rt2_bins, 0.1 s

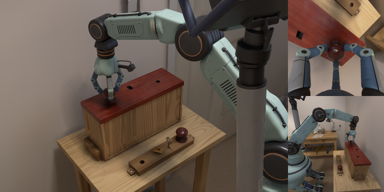R 567 158 979, 0 0 -100, -9 100 0, 49, tips 0 -33 146, 28 16 147, -28 16 147. Base. Camera -321 671 1673, 65 -49 -58, -61 -79 -1

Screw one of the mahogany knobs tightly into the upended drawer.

0 128 128 128 128 128 138 180 128 130 128 126 127 128 130 127 128 128 128 128
